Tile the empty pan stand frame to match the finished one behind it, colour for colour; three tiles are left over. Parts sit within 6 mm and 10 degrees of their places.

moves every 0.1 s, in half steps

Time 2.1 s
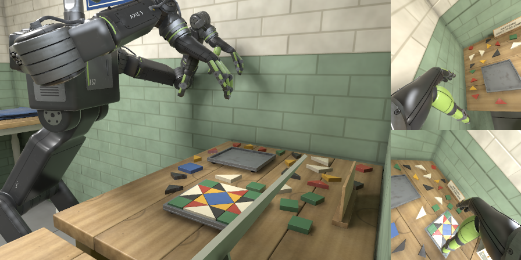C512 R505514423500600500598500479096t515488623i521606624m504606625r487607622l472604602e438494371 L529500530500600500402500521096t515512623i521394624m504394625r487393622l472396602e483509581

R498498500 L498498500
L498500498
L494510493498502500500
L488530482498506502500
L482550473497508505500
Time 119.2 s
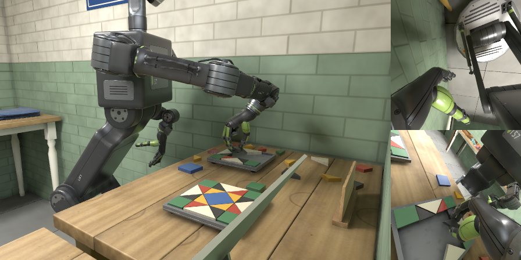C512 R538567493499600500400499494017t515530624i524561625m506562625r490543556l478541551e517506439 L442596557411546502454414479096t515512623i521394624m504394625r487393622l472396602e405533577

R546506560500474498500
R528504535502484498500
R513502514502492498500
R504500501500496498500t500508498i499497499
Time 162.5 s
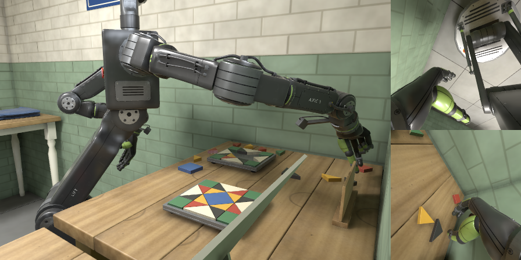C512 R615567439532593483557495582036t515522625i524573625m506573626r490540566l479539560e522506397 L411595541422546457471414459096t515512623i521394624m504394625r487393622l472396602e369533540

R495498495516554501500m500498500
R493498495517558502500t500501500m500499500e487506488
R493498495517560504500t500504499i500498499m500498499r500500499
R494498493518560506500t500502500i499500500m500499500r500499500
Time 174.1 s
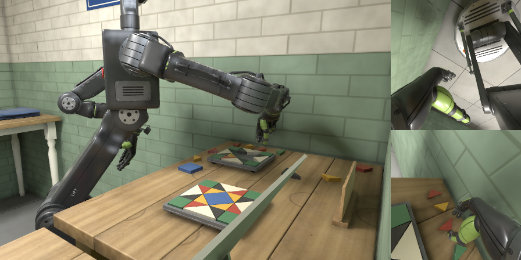C512 R568569520500600500499500600039t515520624i524573625m507573625r490540566l479539559e536515430 L411596541422546457471414459096t515512623i521394624m504394625r487393622l472396602e369533540

R500522498500502500500
R498526500
R500522500
R500516500
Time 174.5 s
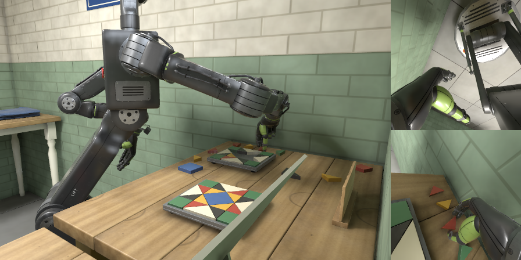C512 R568575520499600500500500600039t515520624i524573625m507573625r490540566l479539559e535517430 L411596541422546457471414459096t515512623i521394624m504394625r487393622l472396602e369533540

R500508500t500507500i500495500m500494500
Rt500503500i500499500m500499500
R500500500t500505500i500498500m500498500r500501498l500500499
Rt500505500i500496500m500495500r500501500l500499500
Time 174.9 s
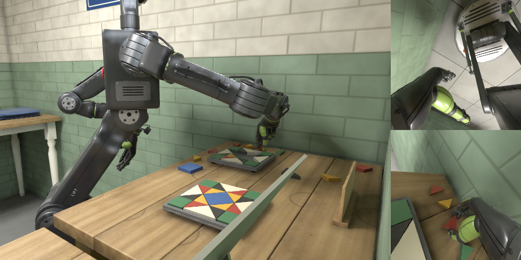C512 R568576520500600500500500600032t515524624i524571625m507571625r490540565l479539559e535518431 L411596541422546457471414459096t515512623i521394624m504394625r487393622l472396602e369533540

Rm500495500
Rt500499500i500495500m500495500r500500501l500500501
Ri500495500m500494500
Ri500494500
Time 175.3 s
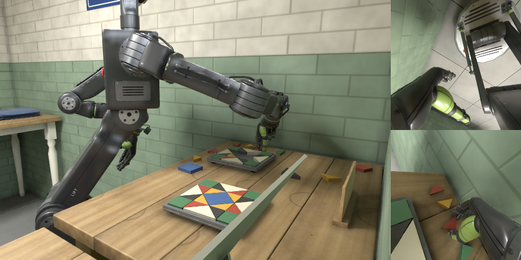C512 R568576520500600500500500600029t515523625i524567626m506566626r490541566l478539560e535518431 L411596541422546457471414459096t515512623i521394624m504394625r487393622l472396602e369533540

Rt501505499i499499499m500499499
Rt501508499i499499499m500500499r500500498l501500498
R500498500t501509499i499499499m500499499r500500497
R500490500l501500497
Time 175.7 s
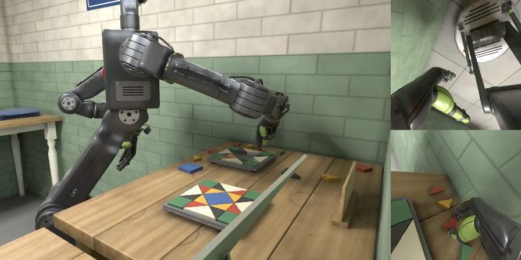C512 R568576520499600500500500600027t515525625i524567625m506566626r490541564l479539558e535518431 L411596541422546457471414459096t515512623i521394624m504394625r487393622l472396602e369533540

R500482500r500500497
R498474498500502498500
R497468497500504500500r500501498l500501498
R496464491500508500500
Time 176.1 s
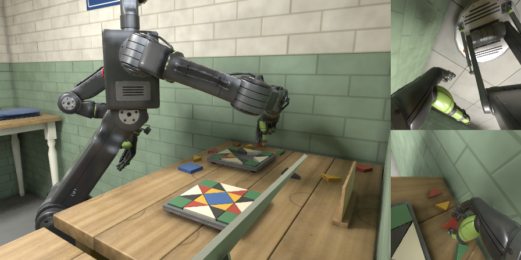C512 R567571519500600500501500600027t515525625i524567625m506566626r490541562l479539556e535516429 L411596541422546457471414459096t515512623i521394624m504394625r487393622l472396602e369533540

R492466483500516500500
R485480467500534500500
R477494450500550500500
R473498440500558500500
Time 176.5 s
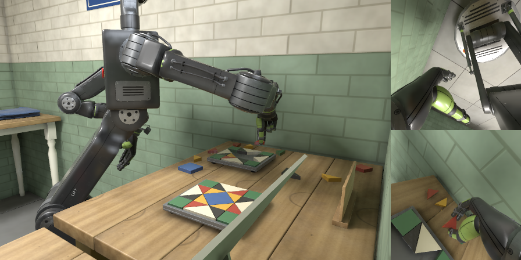C512 R564566510501600500531500595026t515525625i524567625m506566626r490541561l479540555e533513418 L411596541422546457471414459096t515512623i521394624m504394625r487393622l472396602e369533540

R472500437500562502500
R472504438500562502500
R473508442500560500500
R479508451500550500500
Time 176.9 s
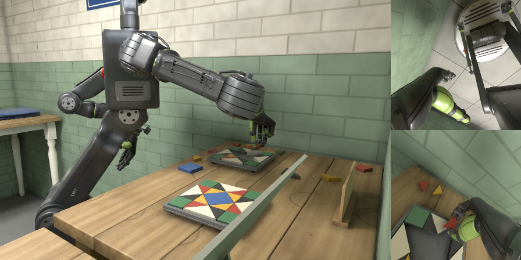C512 R557567497500600500570500572026t515525625i524567625m506566626r490541561l479540555e525514405 L411596541422546457471414459096t515512623i521394624m504394625r487393622l472396602e369533540

R486504464500538500500
R491502479498524500500e491502488
R496502491498512502500e499496496
hold
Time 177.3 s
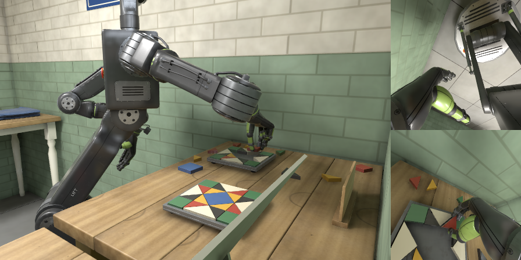C512 R556568492500600500580500560026t515525625i524567625m506566626r490541561l479540555e522515402 L411596541422546457471414459096t515512623i521394624m504394625r487393622l472396602e369533540

hold
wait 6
R500502500
R502504500
R502506500
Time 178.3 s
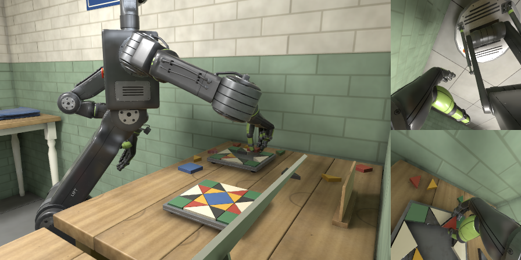C512 R556569492500600500580500560026t515525625i524567625m506566626r490541561l479540555e522515402 L411596541422546457471414459096t515512623i521394624m504394625r487393622l472396602e369533540

R500508502
R500506502
hold
R505500503500500498500
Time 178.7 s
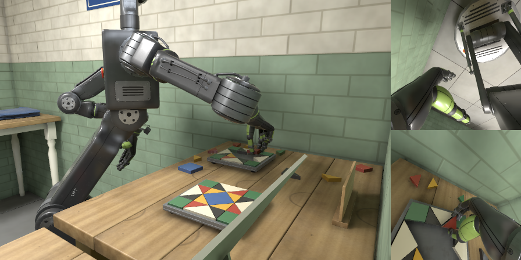C512 R556570492499600500580500560026t515525625i524567625m506566626r490541561l479540555e522516402 L411596541422546457471414459096t515512623i521394624m504394625r487393622l472396602e369533540

R507500505
R507498505
R509498502t500506499
Rt500504499i500499500m500500499r500500501l500500501
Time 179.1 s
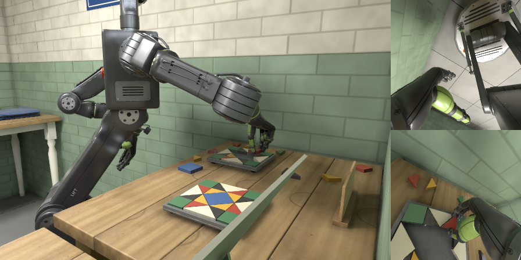C512 R557570493500600500580500560026t515525625i524567625m506565626r490541561l479540555e523516402 L411596541422546457471414459096t515512623i521394624m504394625r487393622l472396602e369533540

R500500500t500499500i500502500m500504500r500500502l500499502
R496498499t500497500i500504500m500506500l500499504
R496498499t500496500i499504500m500506500r500500502l501499503
Ri499503500m500505500r500500502l500500502
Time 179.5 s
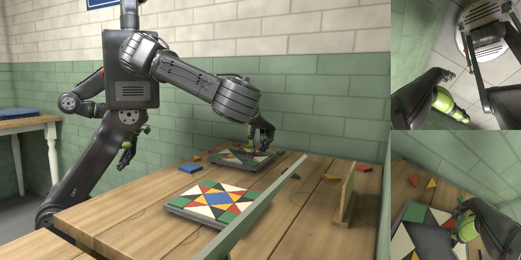C512 R557570492500600500580500560032t515524625i524570625m506570625r490541563l478539558e522516402 L411596541422546457471414459096t515512623i521394624m504394625r487393622l472396602e369533540

R500500500t500495500i500504500m500505500r500500502l500500501
Rt500495500i500505500m500505500l500500501
Rm500503500r500499501
Rr500499501
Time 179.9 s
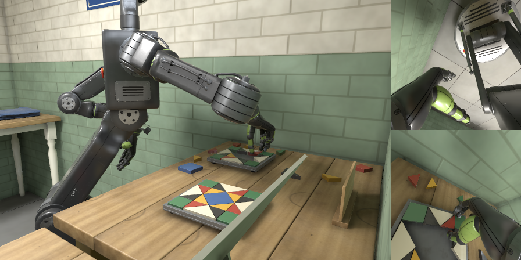C512 R557570492500600500580500560043t515518625i524576626m506576625r490541565l478539560e522516402 L411596541422546457471414459096t515512623i521394624m504394625r487393622l472396602e369533540

hold
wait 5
R500492502
R500484502t500501500
R499482504t500506499i500497499m500497499r500500499l500500499
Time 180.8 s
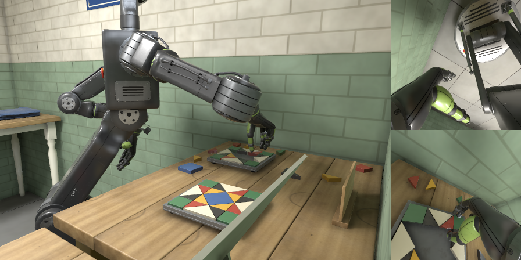C512 R557568492500600500580500560044t515517625i523577626m506577625r490540566l479539560e522515402 L411596541422546457471414459096t515512623i521394624m504394625r487393622l472396602e369533540

R498486509t500503500i500497500m500497500r499500500l501500500
R496494517t500504500i500498500m500498500r500500499
R494498528t500499500i500501500m500501500r500500501
R486500556i500499500m500499500
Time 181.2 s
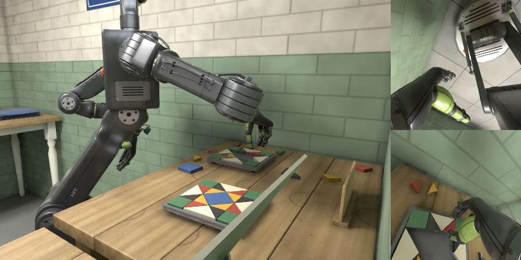C512 R555567497500600500580500560039t515521624i523575625m506575625r490540566l479539560e524516405 L411596541422546457471414459096t515512623i521394624m504394625r487393622l472396602e369533540

R478500585i500499500m500499500
R475500600m500499500e537522592
R473500602e534516599
R471504602
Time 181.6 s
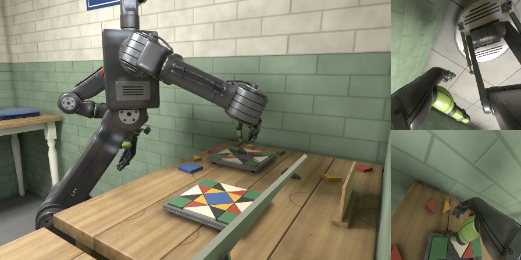C512 R549567519500600500580500560039t515520624i523574625m506574625r490540566l479539560e532521424 L411596541422546457471414459096t515512623i521394624m504394625r487393622l472396602e369533540

R473510600
R477508583
R481506562502502500500
R490504537
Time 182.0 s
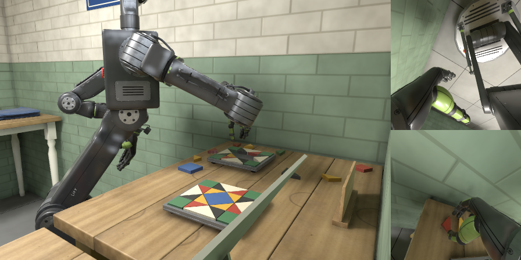C512 R545569535500600500580500560039t515520624i523573625m506574625r490540566l479539560e533526443 L411596541422546457471414459096t515512623i521394624m504394625r487393622l472396602e369533540

R496502517500500500500
R499500504
hold
hold
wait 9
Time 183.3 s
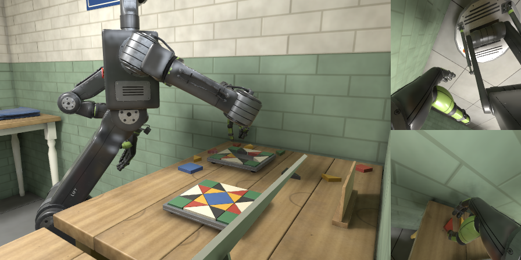C512 R544569537500600500580500560039t515520624i523573625m506574625r490540566l479539560e533526445 L411596541422546457471414459096t515512623i521394624m504394625r487393622l472396602e369533540

R502512498
R502524498
R502526498
R500522498500502500500e498504498
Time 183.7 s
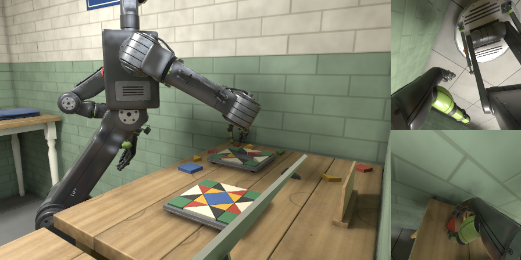C512 R544573537500600500580500560039t515520624i523573625m506574625r490540566l479539560e532528445 L411596541422546457471414459096t515512623i521394624m504394625r487393622l472396602e369533540

R500516500
R502508502t500505500i500495500m500494500
Rt500503500i500496500m500497500
Rt500504500i500498500r500500498l500500498
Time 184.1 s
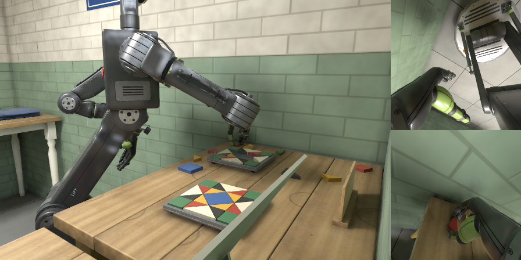C512 R544576537500600500581500559032t515523624i523570625m506570625r490540566l479539560e532528445 L411596541422546457471414459096t515512623i521394624m504394625r487393622l472396602e369533540

Rt500503500i500496500m500496500r500500499l499500500
Rt500504500i500495500m500495500
Rt500499500r500500501l500500501
Ri500495500m500495500
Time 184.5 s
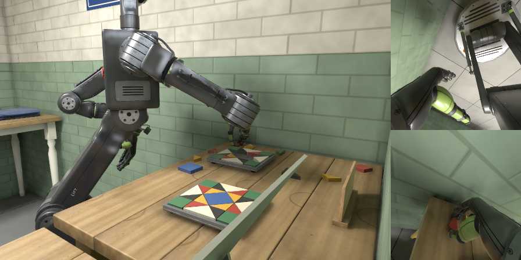C512 R544576537500600500581500559029t515523624i524567626m506567626r490540565l478539560e532528445 L411596541422546457471414459096t515512623i521394624m504394625r487393622l472396602e369533540

Rt500504499i500498499m500498499
Rt500507499r500501498l501500498
R500492498i500499499m500499499r500500497
R500482498l501500497
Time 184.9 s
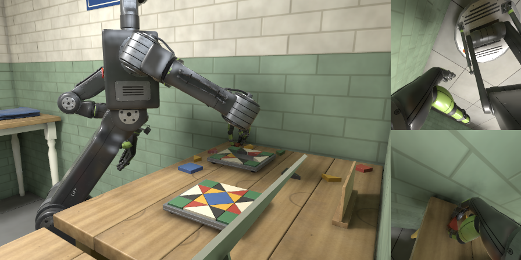C512 R544575537500600500581500559027t515524624i524566625m506567625r490541564l479539558e532528445 L411596541422546457471414459096t515512623i521394624m504394625r487393622l472396602e369533540

R501474496500498500500r500500497
R502470491l500501498
R502466483500496500500
R502468471500490500500
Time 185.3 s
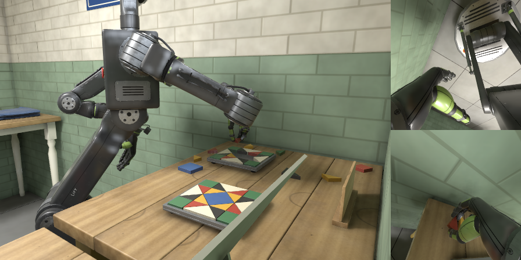C512 R544570535500600500580500560027t515525624i524566625m506567625r490540562l479540556e534525443 L411596541422546457471414459096t515512623i521394624m504394625r487393622l472396602e369533540

R503480438500480502500
R506494407500472502500e490474388
R507500390500468500500e478466370
R506498386500466500500e466460370
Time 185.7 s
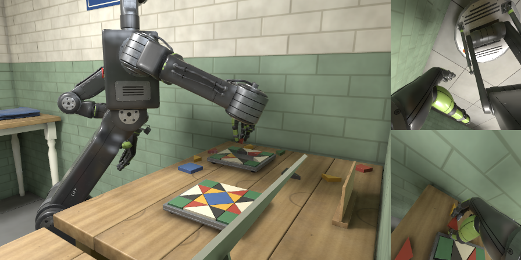C512 R545567517500600500567500575027t515525624i524566625m506567625r490541561l479540556e531520421 L411596541422546457471414459096t515512623i521394624m504394625r487393622l472396602e369533540

R506498386500466502500e454454375
R506500388500466502500e446448385
R506504388500466500500
R505506392500466500500
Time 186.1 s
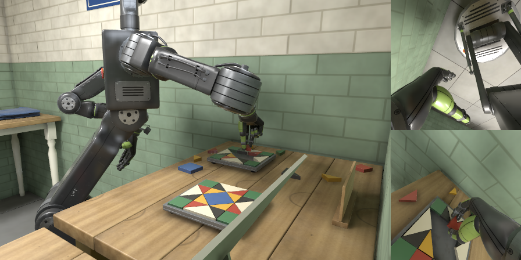C512 R546567494500600500548500588027t515525624i524566625m506567625r490541561l479540556e519509395 L411596541422546457471414459096t515512623i521394624m504394625r487393622l472396602e369533540

R507506410500472502500
R506506433498480502500
R504504460498486500500
R502502483
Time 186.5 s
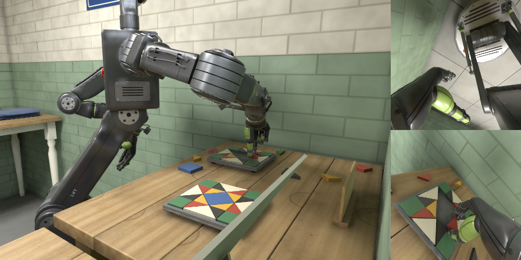C512 R547568475500600501530499596027t515525624i524566625m506567625r490541561l479540556e510503385 L411595541422546457471414459096t515512623i521394624m504394625r487393622l472396602e369533540

hold
R502500500
hold
hold
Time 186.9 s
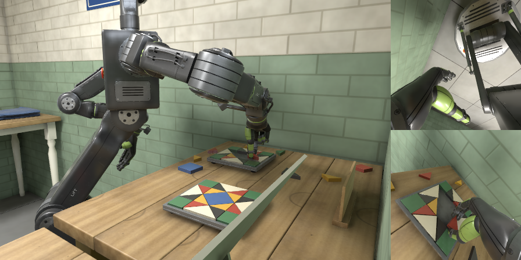C512 R548568474500600500529500596027t515525624i524566625m506567625r490541561l479540556e510503385 L411596541422546457471414459096t515512623i521394624m504394625r487393622l472396602e369533540

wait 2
R501498504
R499498506
hold
R501500504
